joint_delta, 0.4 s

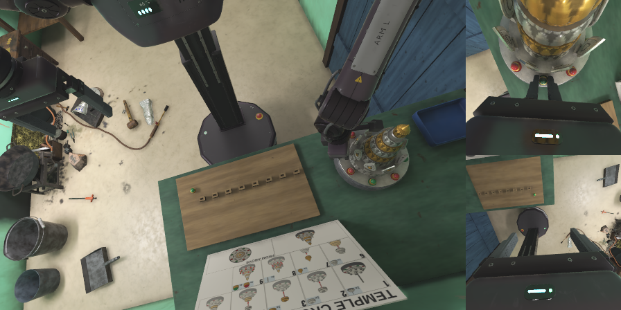R joints 159 45 -125 125 -81 46 159, 364 -199 456, 0 0 -100, 0 -100 0, 110. L joints 85 51 -122 96 -61 -26 21, 459 358 62, 14 31 -94, 91 -41 0, 16. Torso joints 870. Base. Camera 640 101 778, -35 -10 -93, 23 95 -19

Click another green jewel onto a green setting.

R500501500501500500501500 L502501501503496501502515 B500500500
